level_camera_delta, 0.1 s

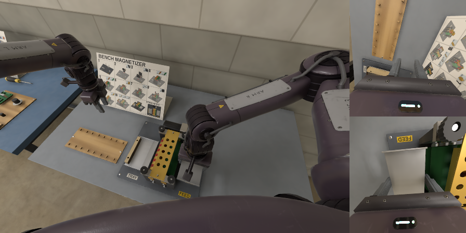R 73 586 184, 0 100 0, -95 0 31, 88. L -329 506 423, 0 100 0, 8 0 100, 36. Base. Camera 1509, 0 81 59, 100 0 0

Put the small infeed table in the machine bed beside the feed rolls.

R500502500500500500490 L500500500500500500500 B500500500
